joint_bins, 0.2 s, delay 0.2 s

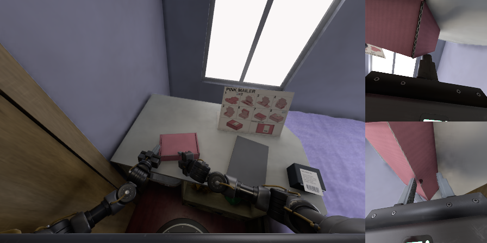R joints 22 18 -71 96 10 -48 -33, 485 13 61, 64 41 -65, -70 -4 -71, 46. L joints 5 24 -50 92 24 -13 24, 540 143 82, 92 -31 -26, 32 95 0, 0. Torso joints 907. Base. Head 0 49. Camera 124 -1 780, 66 0 -75, 0 -100 0

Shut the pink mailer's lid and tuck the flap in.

128 141 141 149 103 120 145 106 128 128 128 129 128 127 128 1 128 128 128 128 128 128
